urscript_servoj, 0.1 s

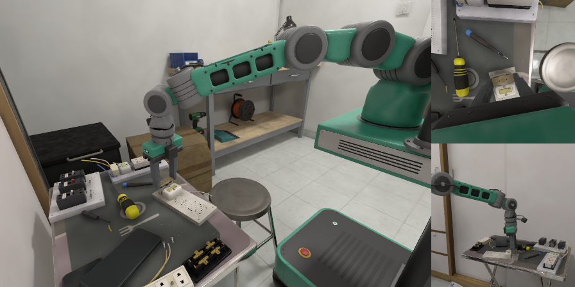R joints -59 75 4 35 10 61 36, 444 569 55, 11 3 -99, 24 -97 0, 54. Torso joints 404. Camera -110 780 435, 73 -55 -41, -61 -79 -2
servoj([-1.0273, 1.3056, 0.0657, 0.6164, 0.1709, 1.0643, 0.6312])
rq_move(130)
set_torso([0.404])

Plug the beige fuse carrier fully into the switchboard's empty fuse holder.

servoj([-1.0270, 1.3173, 0.0647, 0.6089, 0.1692, 1.0608, 0.6324])
rq_move(153)
